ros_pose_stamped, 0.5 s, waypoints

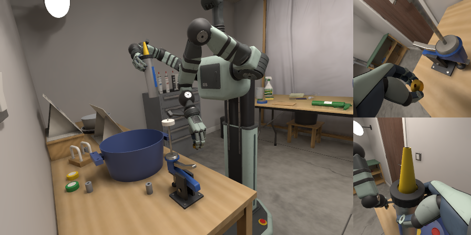R 402 -151 483, -39 66 -64, 87 50 -1, 46, tips 12 9 104, 19 67 106, 3 68 106, -11 64 102. L 388 171 149, 0 0 -100, -25 -97 0, 18, tips 12 -24 104, 20 -56 106, 4 -53 105, -8 -36 47. Base. Camera 801 684 433, -53 -82 -24, -82 56 -10
right_pose: {position: {x: 0.4016, y: -0.1513, z: 0.4826}, orientation: {x: -0.454, y: -0.782, z: -0.209, w: 0.371}}
right_gripper: {position: 0.0460}
right_thumb: {thumb_x: 0.0122, thumb_y: 0.0090, thumb_z: 0.1044}
right_index: {index_x: 0.0188, index_y: 0.0672, index_z: 0.1058}
right_middle: {middle_x: 0.0032, middle_y: 0.0681, middle_z: 0.1056}
right_ring: {ring_x: -0.0107, ring_y: 0.0643, ring_z: 0.1017}
left_pose: {position: {x: 0.3878, y: 0.1708, z: 0.1491}, orientation: {x: -0.992, y: 0.126, z: 0.002, w: 0.001}}
left_gripper: {position: 0.0180}
left_thumb: {thumb_x: 0.0120, thumb_y: -0.0238, thumb_z: 0.1044}
left_index: {index_x: 0.0201, index_y: -0.0558, index_z: 0.1058}
left_middle: {middle_x: 0.0044, middle_y: -0.0530, middle_z: 0.1049}
left_ring: {ring_x: -0.0083, ring_y: -0.0361, ring_z: 0.0467}
base: {forward: 0.0000, left: 0.0000, turn_left: 0.000}

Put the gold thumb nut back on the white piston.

right_pose: {position: {x: 0.4020, y: -0.1516, z: 0.4829}, orientation: {x: -0.455, y: -0.782, z: -0.209, w: 0.371}}
right_gripper: {position: 0.0314}
right_thumb: {thumb_x: 0.0142, thumb_y: 0.0320, thumb_z: 0.1004}
right_index: {index_x: 0.0184, index_y: 0.0555, index_z: 0.1045}
right_middle: {middle_x: 0.0033, middle_y: 0.0596, middle_z: 0.1033}
right_ring: {ring_x: -0.0107, ring_y: 0.0613, ring_z: 0.1017}
left_pose: {position: {x: 0.3917, y: 0.1705, z: 0.2729}, orientation: {x: -0.999, y: 0.045, z: 0.001, w: 0.001}}
left_gripper: {position: 0.0031}
left_thumb: {thumb_x: 0.0145, thumb_y: -0.0446, thumb_z: 0.0975}
left_index: {index_x: 0.0186, index_y: -0.0427, index_z: 0.1019}
left_middle: {middle_x: 0.0044, middle_y: -0.0456, middle_z: 0.1020}
left_ring: {ring_x: -0.0082, ring_y: -0.0361, ring_z: 0.0467}
base: {forward: -0.0001, left: 0.0001, turn_left: 0.000}
